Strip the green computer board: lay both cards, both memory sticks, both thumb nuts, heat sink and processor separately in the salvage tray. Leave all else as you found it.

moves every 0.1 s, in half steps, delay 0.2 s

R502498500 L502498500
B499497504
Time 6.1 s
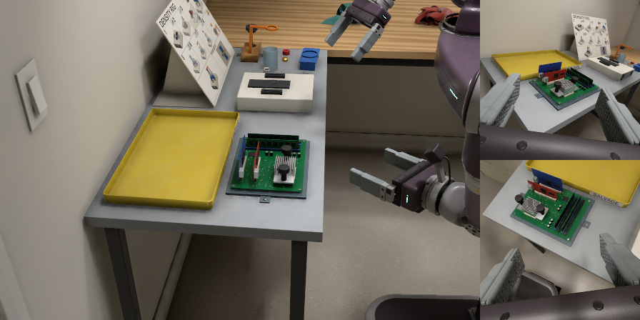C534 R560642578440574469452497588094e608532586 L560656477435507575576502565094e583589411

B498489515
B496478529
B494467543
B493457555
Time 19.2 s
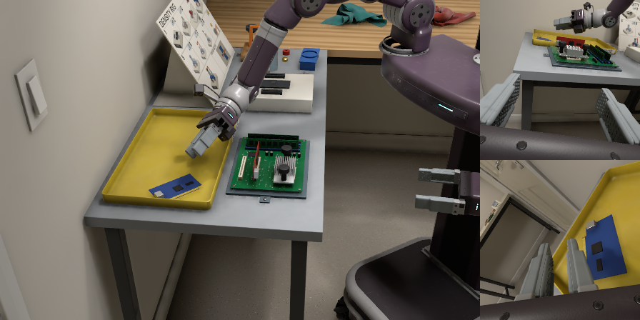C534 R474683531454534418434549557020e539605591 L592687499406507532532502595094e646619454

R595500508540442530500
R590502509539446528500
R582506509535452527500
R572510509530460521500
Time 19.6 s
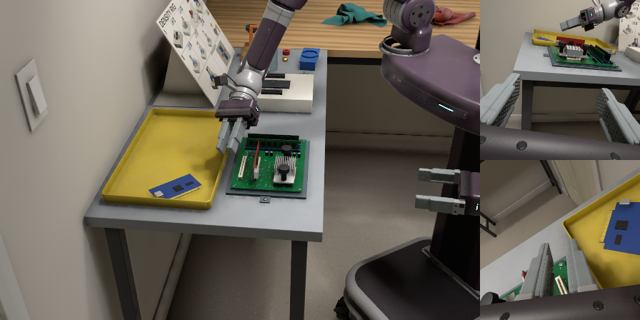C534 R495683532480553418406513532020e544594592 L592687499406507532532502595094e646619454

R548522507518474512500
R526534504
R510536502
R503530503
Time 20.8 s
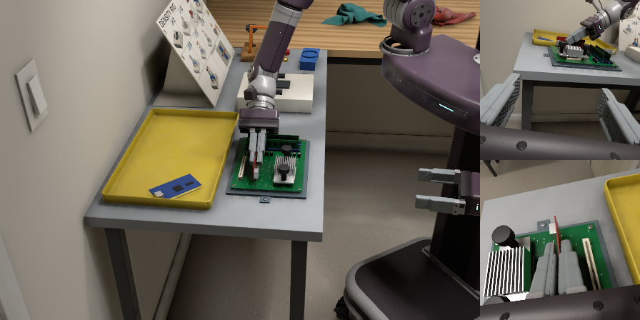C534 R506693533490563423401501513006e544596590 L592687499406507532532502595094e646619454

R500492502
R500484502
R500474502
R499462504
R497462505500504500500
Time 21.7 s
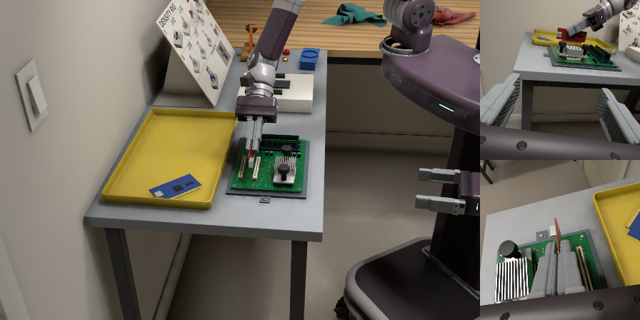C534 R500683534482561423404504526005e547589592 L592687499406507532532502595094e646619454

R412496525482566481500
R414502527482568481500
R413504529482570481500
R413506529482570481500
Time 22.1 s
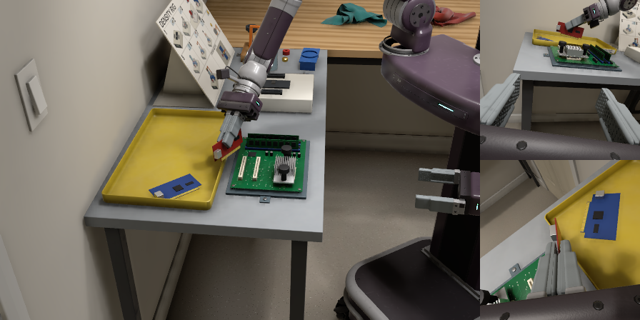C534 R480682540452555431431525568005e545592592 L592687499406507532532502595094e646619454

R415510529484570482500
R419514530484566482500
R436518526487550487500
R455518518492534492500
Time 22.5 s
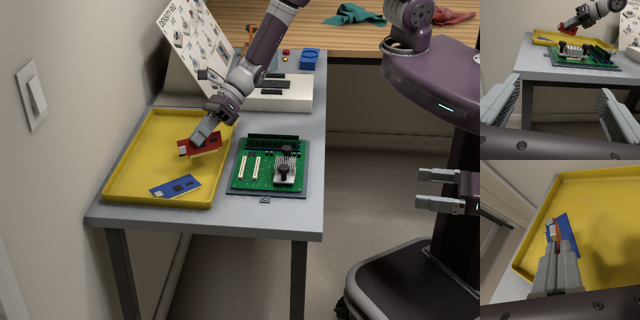C534 R464685545434556450468540586005e544598589 L592687499406507532532502595094e646619454

R477512511497518497500
hold
hold
hold
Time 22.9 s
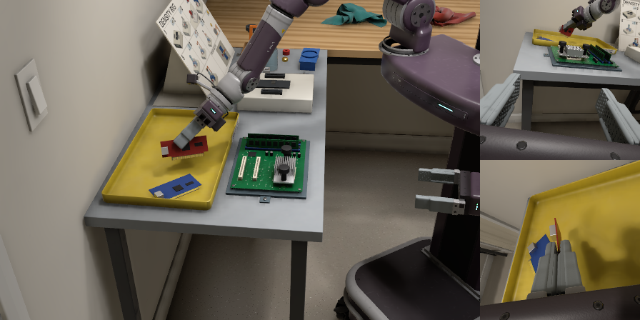C534 R458688547429556458483544588005e542602588 L592687499406507532532502595094e646619454

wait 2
R500498502
hold
R500496502
hold
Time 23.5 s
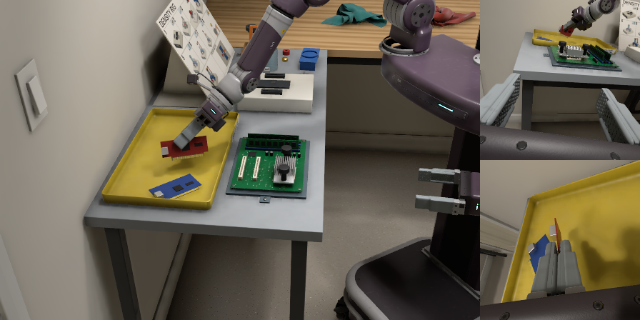C534 R458688547429556458483544588005e542602588 L592687499406507532532502595094e646619454

hold
hold
R501518504
R503536507
R503540507
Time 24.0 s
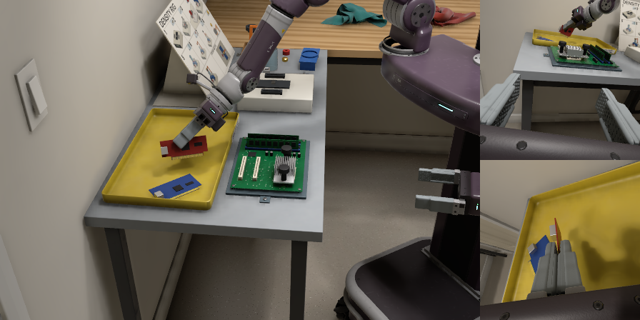C534 R458689547429556458483544588005e542603588 L592687499406507532532502595094e646619454

R503532505
R503522503
R503514503500500500540
R501504502500500500540
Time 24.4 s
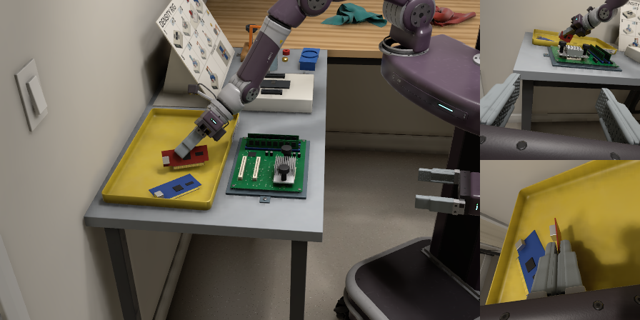C534 R458697548429556458483544588005e540609587 L592687499406507532532502595094e646619454

R501502502500500500540
R500498500500500500510
hold
hold
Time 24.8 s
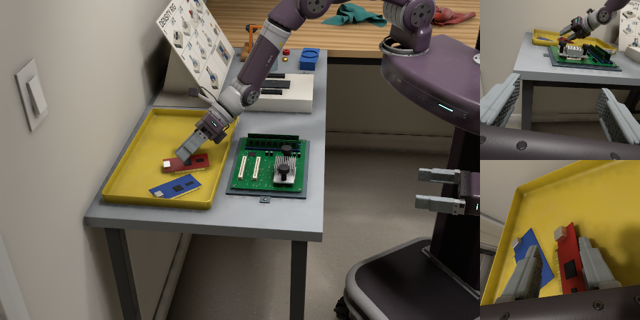C534 R458697548429556458483544588048e540609587 L592687499406507532532502595094e646619454

hold
hold
R499498514
R496498524
R497498530
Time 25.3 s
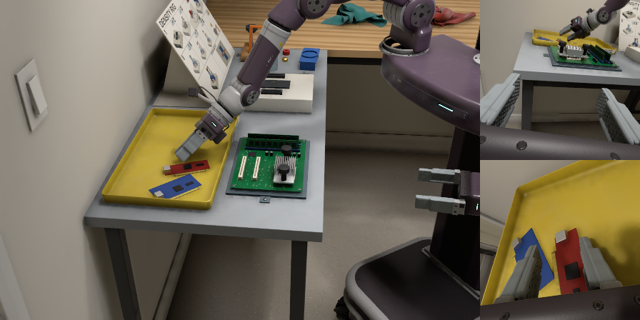C534 R458697549429557458483544588048e540609588 L592687499406507532532502595094e646619454

R499494533500500498500
R523482524499496487500
R552470516501494478467
R580470517510496467500
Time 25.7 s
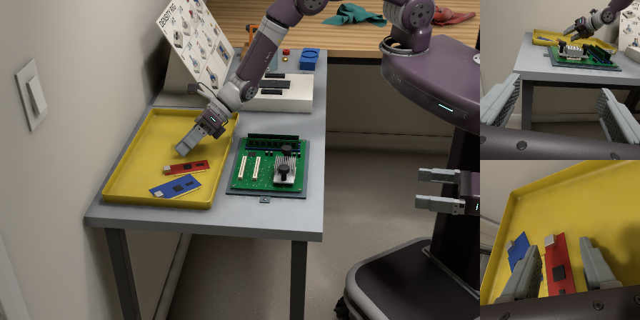C534 R459696554431559458484545588048e540606592 L592687499406507532532502595094e646619454

R594480520519502461500
R574488517523506473500
R546494515522506485500
R532498512520506492500
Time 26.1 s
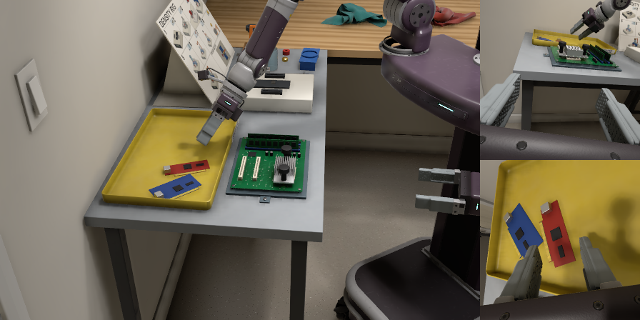C534 R475691558445576465494538592048e546590591 L592687499406507532532502595094e646619454

R526496510520508494500
R531496509520508494500
R539496509522508495500
R546496513527510498500
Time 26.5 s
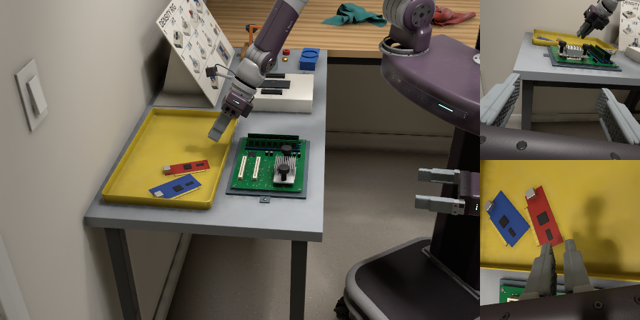C534 R482690560448583481501523597015e555590590 L592687499406507532532502595094e646619454

R545496519533514501500
R552494523535516508500
R572490527537518517500e570516490
R584486528528516531500e575500497
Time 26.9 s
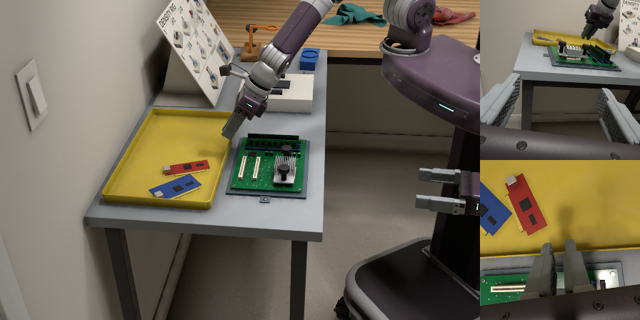C534 R491689563446584502508503600015e570598590 L592687499406507532532502595094e645619454

R586486526512510544500e564480497
R578490518498500543500e545470494
R562500508493494531500e525478491
R540506505492496517500e511488490
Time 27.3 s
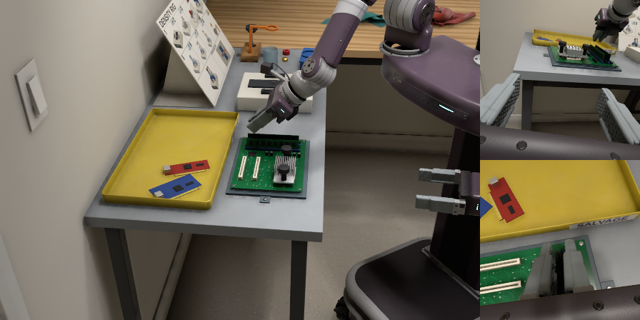C534 R508686568426566515516495599015e583595589 L592687499406507532532502595094e645619454

R520506503
hold
R501500502500500500500
hold
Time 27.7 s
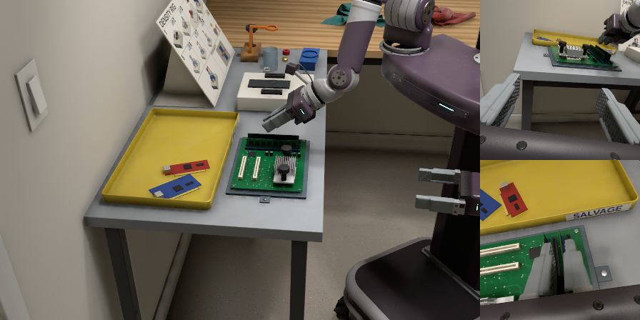C534 R513687568421560511514500599015e585593588 L592687499406507532532502595094e645619454

hold
R501518502500498500500
R501536502
R500540502500498500500
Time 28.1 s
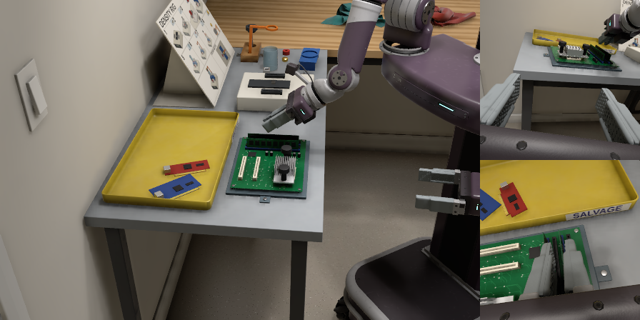C534 R513690568421560511514500599015e584594587 L592687499406507532532502595094e645619454

R500532502
R501522502
R501512502
R501506502
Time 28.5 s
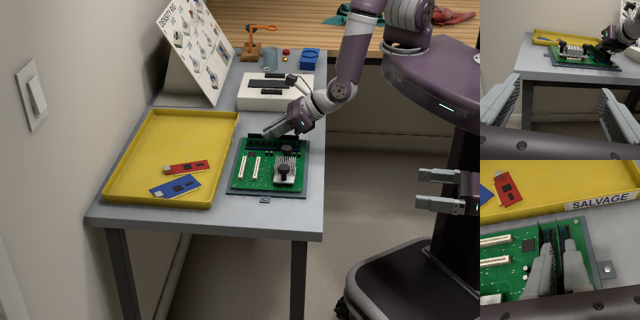C534 R513696568421560511513500599015e581599584 L592687499406507532532502595094e645619454

hold
hold
R500498502500500500485
hold
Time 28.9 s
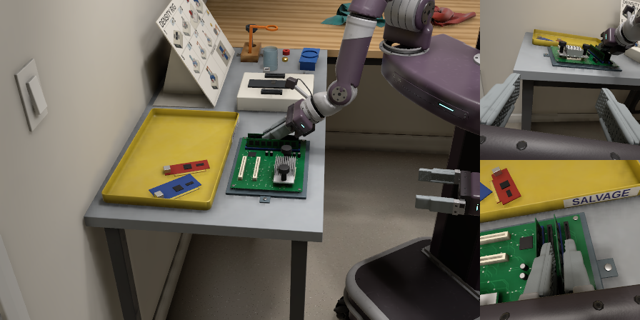C534 R513696568421560510513500599015e581600584 L592687499406507532532502595094e645619454

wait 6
R501498504
hold
hold
R501494504
R501490504
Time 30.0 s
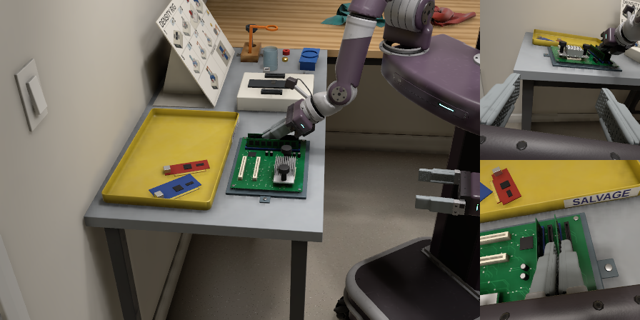C534 R513696568421560510513500599007e581600584 L592687499406507532532501595094e645619454

R501484504
R501474504
R501472504
R495472505
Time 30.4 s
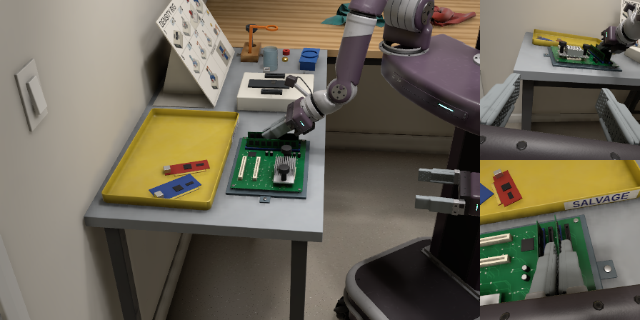C534 R513694568421560510513500599007e582597585 L592687499406507532532502595094e646619454

R469470517502500499500
R443470532506498499500
R419480547508498500500
R405490554512498501500
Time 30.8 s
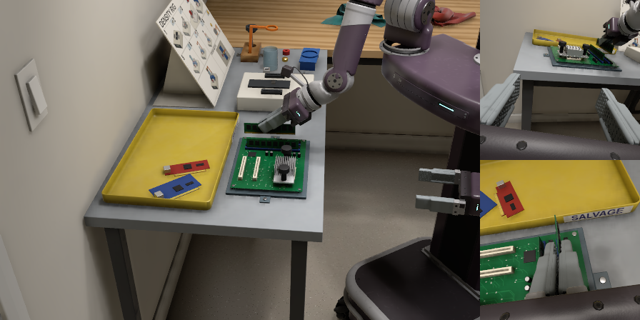C534 R505687573421561511512497599007e580593588 L592687499406507532532502595094e645619454

R396494558512498501500
R398498558512498501500
R400500557512498501500
R400502557512498501500
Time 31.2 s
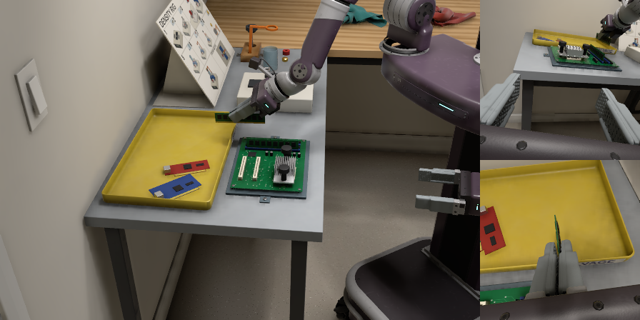C534 R486687583421560515511489599007e569596592 L592687499406507532532502595094e646619454

R400506557513496499500
R400508557513496499500
R401510555512498501500
R406512552510498500500
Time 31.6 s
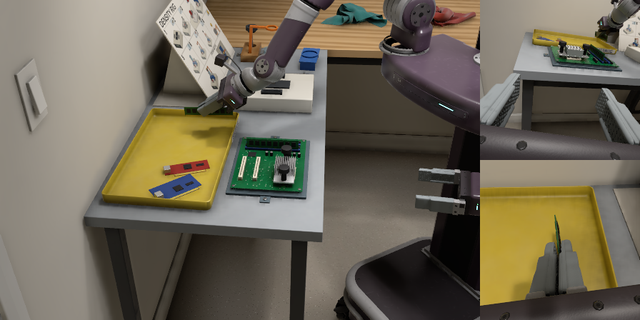C534 R465689595422560519509480598007e555603597 L592687499406507532532502595094e646619454

R426514542508498502500
R448514531506498501500
R474508516
hold
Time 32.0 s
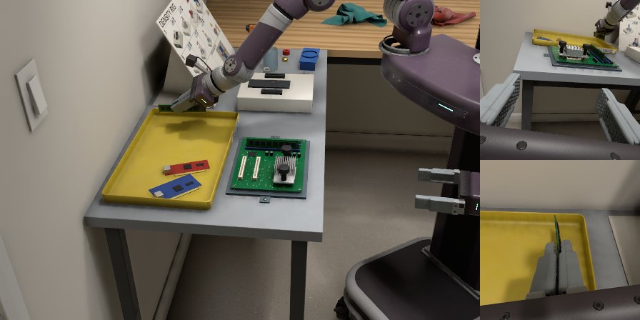C534 R449692604422558522508474596007e545611600 L592687499406507532532502595094e646619454

hold
hold
hold
hold
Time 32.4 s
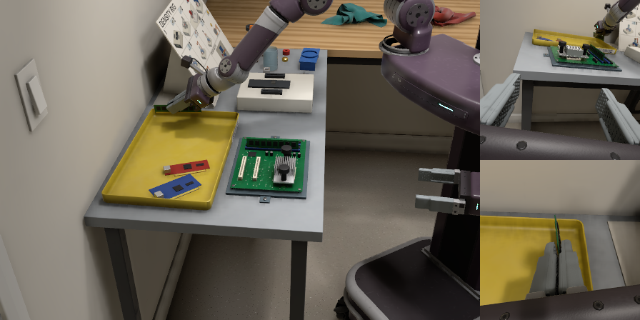C534 R448692604422558522507474596007e544612601 L592687499406507532532502595094e646619454

hold
R502498499
hold
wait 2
R500512498
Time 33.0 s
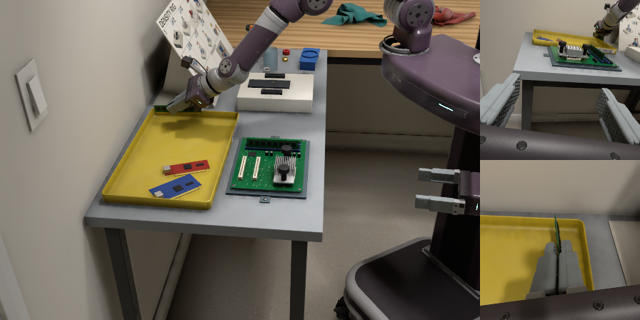C534 R448692604422558522507474596007e544612600 L592687499406507532532502595094e646619454

R499526496
R499530498
R500524498
R502516500
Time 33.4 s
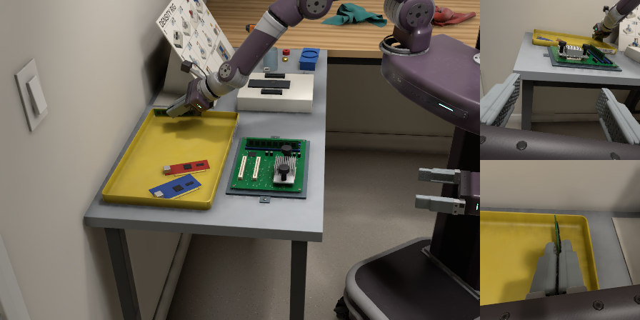C534 R447698603422558522508474596007e543616600 L592687499406507532532502595094e646619454

R502508500500498500530
hold
R502496500
hold
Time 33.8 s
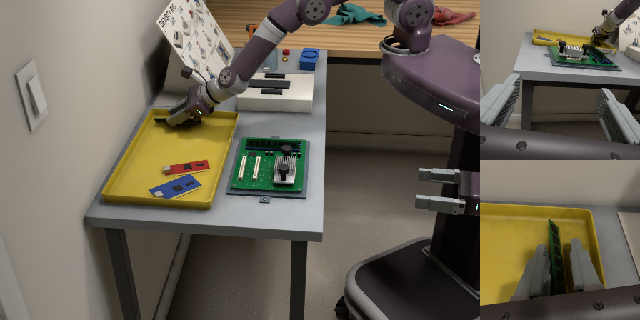C534 R447699603422558521507474596037e543618600 L592687499406507532532502595094e646619454

hold
hold
R499498485
R503496472
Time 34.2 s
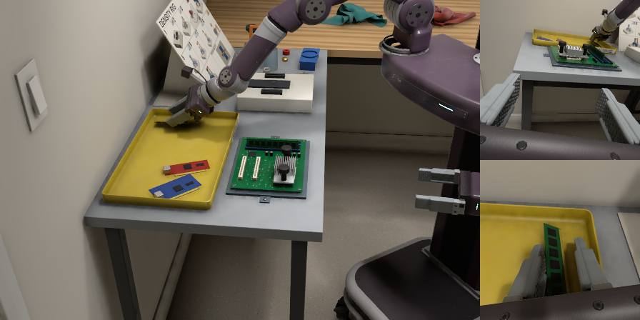C534 R447699603422558521507474596037e543617600 L592687499406507532532502595094e646619454

R523482464498500501500
R549468466494502501500
R575466460492502500500
R591472452489502502478
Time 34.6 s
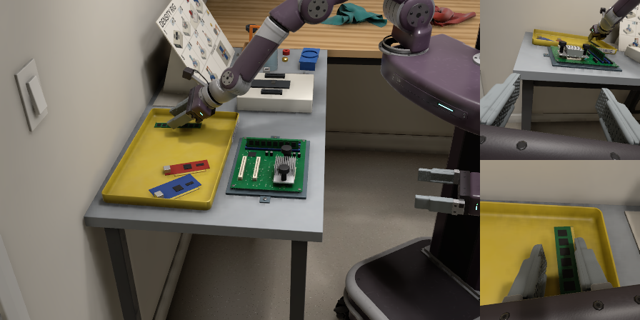C534 R454695595421558520508477597037e546613596 L592687499406507532532502595094e646619454

R599480447487504501500
R599484447488504499500
R599488447488504499500
R599490447488502499500
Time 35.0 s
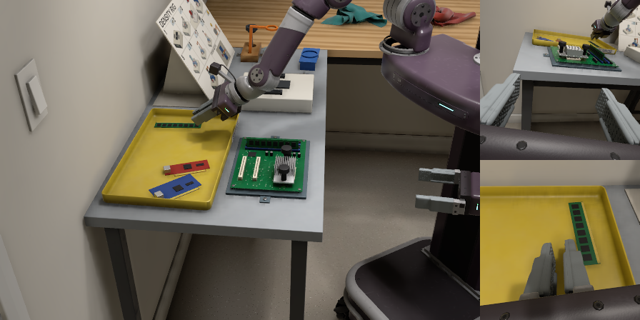C534 R474690583421559517510485598015e559603592 L592687499406507532532502595094e646619454

R599490447487502501500
R596492451487504501500
R589496453490504500500
R582498456490502498500
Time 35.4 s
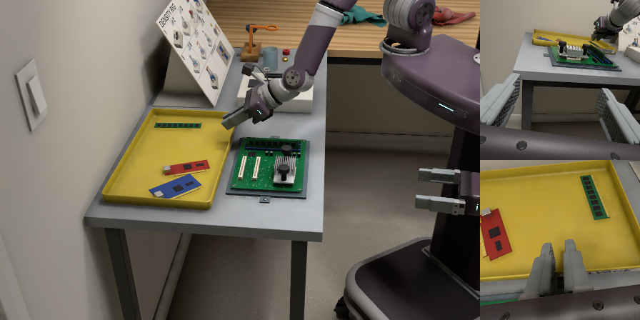C534 R492689573421559513511493599015e571597588 L592687499406507532532502595094e645619454

R573500462492502500500
R565502466492502500500
R551512475
R537520482496500499500
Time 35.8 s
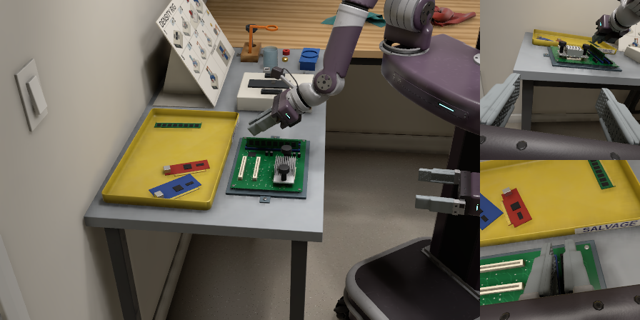C534 R507688564421560511513499599015e580595584 L592687499406507532532502595094e645619454

R518528492
R507530497
R502526500
R501516502
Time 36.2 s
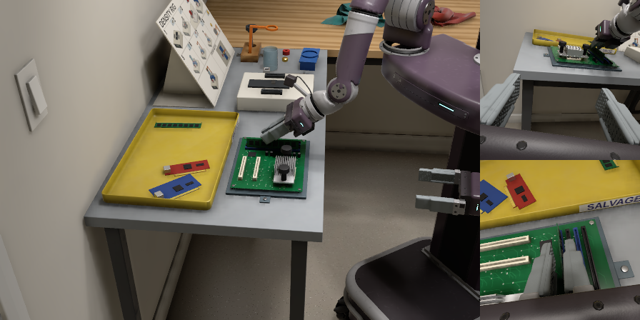C534 R512694562421560511513500599015e581598581 L592687499406507532532502595094e645619454

R501508502
hold
hold
R501498502500500500485
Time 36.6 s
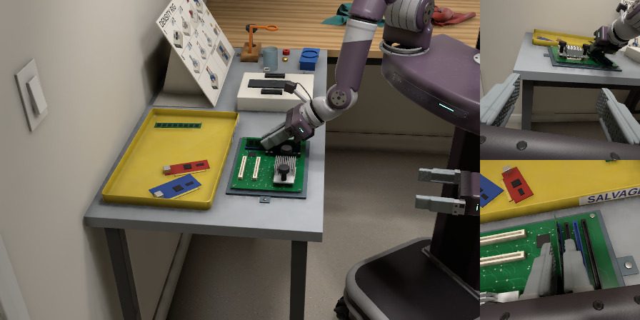C534 R512696562421560510513500599015e580600580 L592687499406507532532502595094e645619454

hold
hold
hold
hold
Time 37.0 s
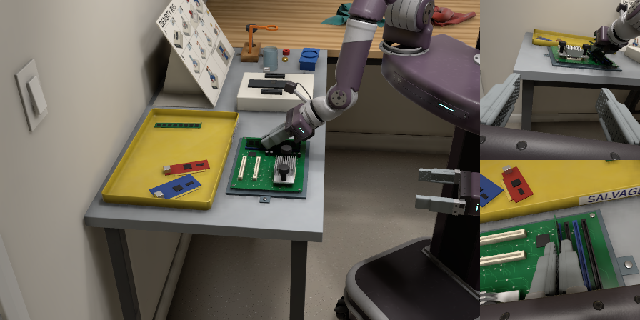C534 R512696562421560510513500599007e580600580 L592687499406507532532502595094e645619454

hold
R500494502
R500490502
R500482502
R500474502
R501472502
R495472505
R470470514502500499500
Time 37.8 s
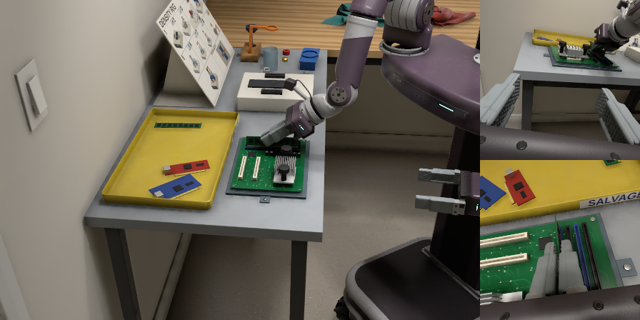C534 R512693562421560510513500599007e581597582 L592687499406507532532502595094e646619454

R443470526506500499500
R416478536510498500500
R402488541512498501500
R395496543512498501500
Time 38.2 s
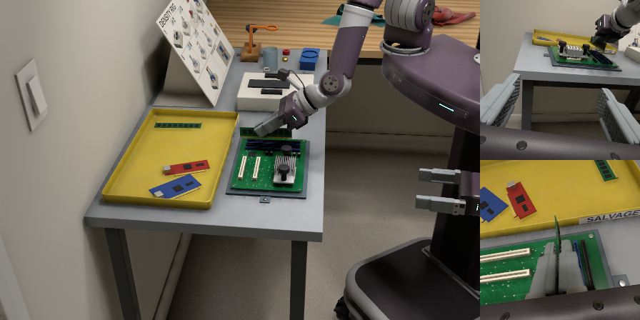C534 R504687565421560512513497599007e576594584 L592687499406507532532502595094e645619454

R396500541512498501500
R395500543513496499500
R395502543513496499500
R395504543510496500500
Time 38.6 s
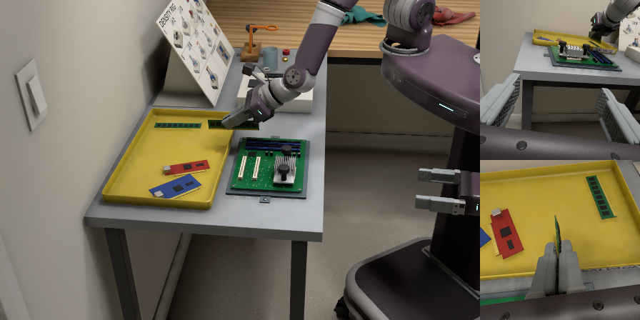C534 R482687573422560516511488599007e563599587 L592687499406507532532502595094e646619454

R396508541510496500500
R398510542512496501500
R406512540512498501500
R425514532508498502500
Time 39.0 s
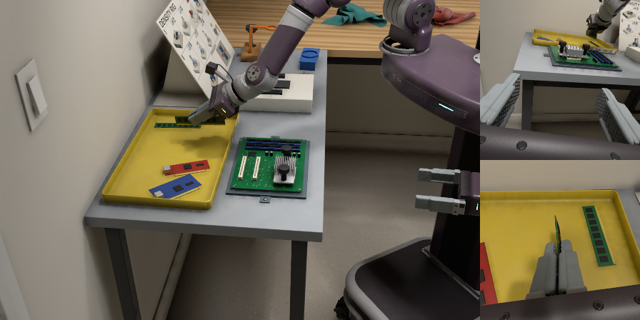C534 R459689582422560519508480598007e549607590 L592687499406507532532502595094e646619454

R448514521504498501500
R473508510
hold
R501498502
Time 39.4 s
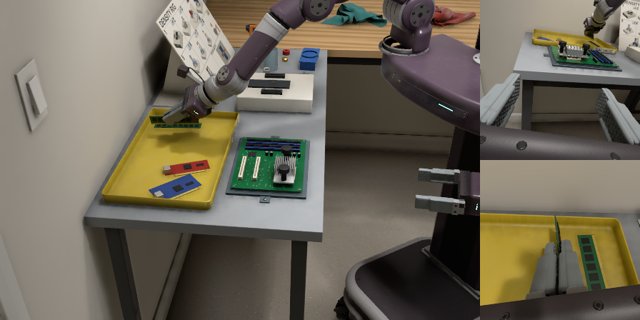C534 R445692588422559521507474596007e541614591 L592687499406507532532502595094e646619454

hold
hold
hold
R502512500e493508496
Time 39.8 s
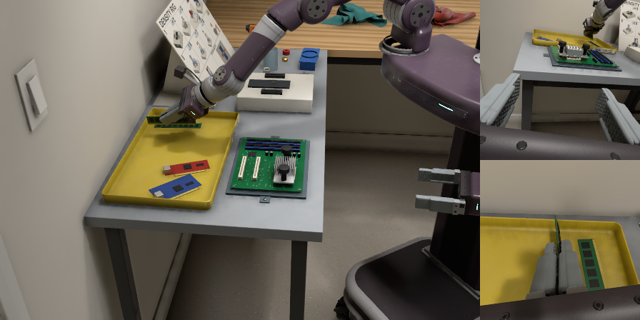C534 R445692588422558521507474596007e542614592 L592687499406507532532502595094e646619454

R502526500e491520496
R500530502e491524496
R500524502
R500514502
R504510501502500500530
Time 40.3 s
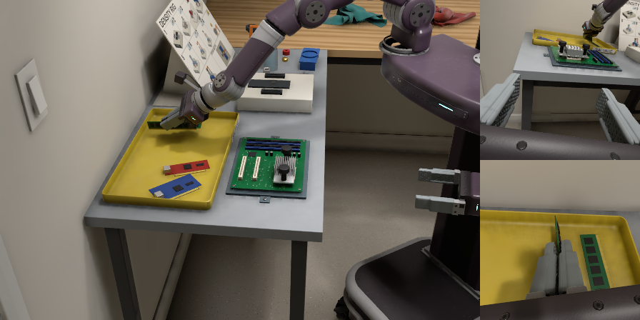C534 R444698588422558521507474596007e540618591 L592687499406507532532502595094e646619454

hold
R502496500
hold
hold
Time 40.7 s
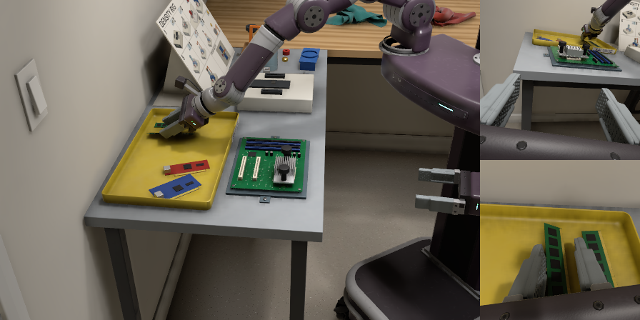C534 R445699588422558522507473596037e540619591 L592687499406507532532502595094e646619454

hold
hold
hold
R501498502
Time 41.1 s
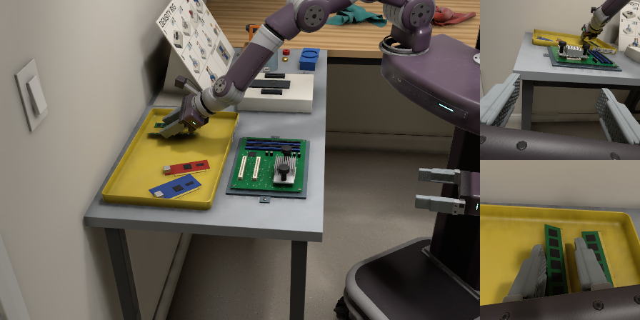C534 R445699588422558522507474596037e540619591 L592687499406507532532502595094e646619454

hold
hold
hold
hold
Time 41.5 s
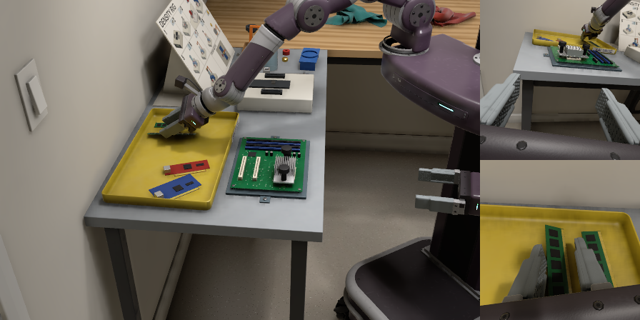C534 R445699588422558522507474596037e540619591 L592687499406507532532502595094e646619454

hold
hold
R501498486
R504494472498498500500
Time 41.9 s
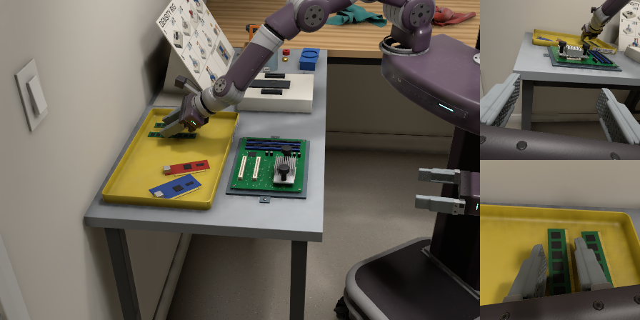C534 R445699588422558522507474596037e540619591 L592687499406507532532502595094e646619454

R520482466494490499500
R541470466490478498500
R563466461487466493500
R578472455485456486500
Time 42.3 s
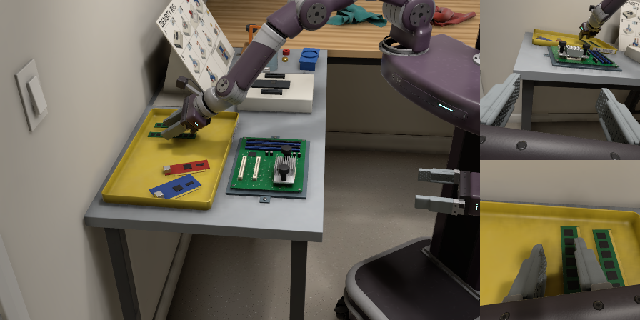C534 R450695580421560511497478597037e543614590 L592687499406507532532502595094e646619454

R590478449484450480500
R596482449488450474500
R600486450493454470500
R602486450498454465500
